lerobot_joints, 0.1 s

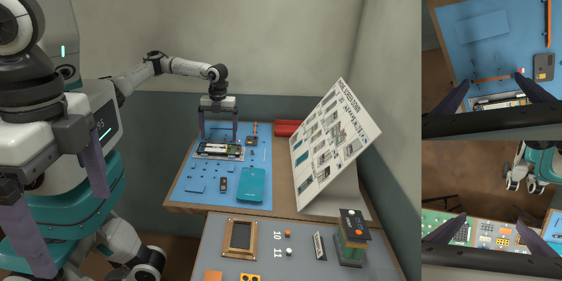R joints 10 134 22 108 -37 101 -152, 292 -330 285, 0 0 -100, 0 100 0, 128. L joints 121 79 -120 109 -84 89 114, 393 418 20, 0 0 -100, 100 -7 0, 117. Torso joints 247. Base. Camera 522 -582 568, -14 86 -49, 99 14 -3
{"right_j1.pos": 10.0, "right_j2.pos": 134.2, "right_j3.pos": 21.8, "right_j4.pos": 107.8, "right_j5.pos": -37.0, "right_j6.pos": 101.1, "right_j7.pos": -151.6, "right_grip.pos": 100, "left_j1.pos": 121.3, "left_j2.pos": 79.4, "left_j3.pos": -119.6, "left_j4.pos": 108.9, "left_j5.pos": -84.1, "left_j6.pos": 89.4, "left_j7.pos": 113.9, "left_grip.pos": 92, "t1.pos": 246.8, "forward.pos": 0.0, "left.pos": 0.0, "turn_left.pos": 0.0}

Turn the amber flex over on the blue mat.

{"right_j1.pos": 10.0, "right_j2.pos": 134.2, "right_j3.pos": 21.9, "right_j4.pos": 107.8, "right_j5.pos": -37.0, "right_j6.pos": 101.1, "right_j7.pos": -151.6, "right_grip.pos": 100, "left_j1.pos": 124.8, "left_j2.pos": 79.0, "left_j3.pos": -124.6, "left_j4.pos": 109.0, "left_j5.pos": -83.9, "left_j6.pos": 87.6, "left_j7.pos": 113.7, "left_grip.pos": 92, "t1.pos": 246.4, "forward.pos": 0.0, "left.pos": 0.0, "turn_left.pos": 0.0}
